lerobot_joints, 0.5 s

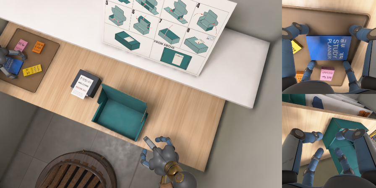R joints 64 3 -27 104 37 -108 -87, 530 -393 141, 27 49 -83, 40 73 56, 55, tips 0 -37 179, 38 0 178, 0 38 178, -37 0 179. L joints 10 28 26 62 -12 -87 -74, 669 517 22, 0 0 -100, -75 66 0, 144, tips 0 82 179, 83 1 179, 0 -82 179, -82 0 179. Torso joints 564. Base. Camera 534 -343 1134, 21 8 -97, 35 -94 0
{"right_j1.pos": 64.2, "right_j2.pos": 3.2, "right_j3.pos": -27.3, "right_j4.pos": 104.0, "right_j5.pos": 37.1, "right_j6.pos": -107.9, "right_j7.pos": -86.7, "right_grip.pos": 28, "right_thumb_x.pos": 0.0, "right_thumb_y.pos": -37.1, "right_thumb_z.pos": 178.6, "right_index_x.pos": 37.7, "right_index_y.pos": -0.2, "right_index_z.pos": 178.2, "right_middle_x.pos": 0.0, "right_middle_y.pos": 37.8, "right_middle_z.pos": 178.4, "right_ring_x.pos": -37.3, "right_ring_y.pos": 0.1, "right_ring_z.pos": 178.6, "left_j1.pos": 10.1, "left_j2.pos": 28.0, "left_j3.pos": 26.2, "left_j4.pos": 62.1, "left_j5.pos": -11.7, "left_j6.pos": -87.4, "left_j7.pos": -74.2, "left_grip.pos": 74, "left_thumb_x.pos": 0.0, "left_thumb_y.pos": 82.3, "left_thumb_z.pos": 179.2, "left_index_x.pos": 82.6, "left_index_y.pos": 0.6, "left_index_z.pos": 179.1, "left_middle_x.pos": 0.5, "left_middle_y.pos": -81.6, "left_middle_z.pos": 179.1, "left_ring_x.pos": -82.4, "left_ring_y.pos": -0.1, "left_ring_z.pos": 178.9, "t1.pos": 564.5, "forward.pos": 0.0, "left.pos": 0.0, "turn_left.pos": 0.0}

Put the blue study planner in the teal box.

{"right_j1.pos": 64.2, "right_j2.pos": 3.2, "right_j3.pos": -27.4, "right_j4.pos": 103.9, "right_j5.pos": 37.1, "right_j6.pos": -107.9, "right_j7.pos": -86.6, "right_grip.pos": 29, "right_thumb_x.pos": 0.0, "right_thumb_y.pos": -37.1, "right_thumb_z.pos": 178.6, "right_index_x.pos": 38.0, "right_index_y.pos": 0.1, "right_index_z.pos": 178.2, "right_middle_x.pos": 0.0, "right_middle_y.pos": 37.7, "right_middle_z.pos": 178.5, "right_ring_x.pos": -37.7, "right_ring_y.pos": -0.1, "right_ring_z.pos": 178.6, "left_j1.pos": 10.0, "left_j2.pos": 27.8, "left_j3.pos": 26.2, "left_j4.pos": 62.0, "left_j5.pos": -11.8, "left_j6.pos": -87.1, "left_j7.pos": -74.1, "left_grip.pos": 62, "left_thumb_x.pos": 0.0, "left_thumb_y.pos": 70.5, "left_thumb_z.pos": 179.3, "left_index_x.pos": 70.0, "left_index_y.pos": -0.1, "left_index_z.pos": 178.9, "left_middle_x.pos": 0.0, "left_middle_y.pos": -69.6, "left_middle_z.pos": 179.1, "left_ring_x.pos": -69.7, "left_ring_y.pos": -0.2, "left_ring_z.pos": 178.7, "t1.pos": 564.2, "forward.pos": 0.2, "left.pos": 0.2, "turn_left.pos": 0.0}
